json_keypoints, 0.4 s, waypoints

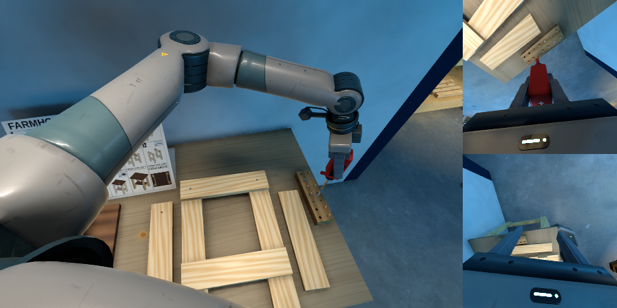R 470 -401 370, 0 0 -100, -98 -21 0, 94. L 574 -158 248, 0 -31 -95, 100 0 0, 42. Base. Head 19 53. Camera 127 20 801, 57 20 -80, 32 -95 0
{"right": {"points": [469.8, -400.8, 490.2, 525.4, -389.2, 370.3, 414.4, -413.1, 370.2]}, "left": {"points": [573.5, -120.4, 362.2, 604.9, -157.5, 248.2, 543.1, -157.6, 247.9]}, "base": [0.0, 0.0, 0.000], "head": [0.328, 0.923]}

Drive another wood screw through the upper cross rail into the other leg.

{"right": {"points": [469.8, -399.7, 490.6, 525.5, -388.3, 370.6, 414.5, -412.2, 370.6]}, "left": {"points": [576.6, 54.2, 370.9, 601.7, 17.0, 256.6, 550.1, 17.0, 257.0]}}
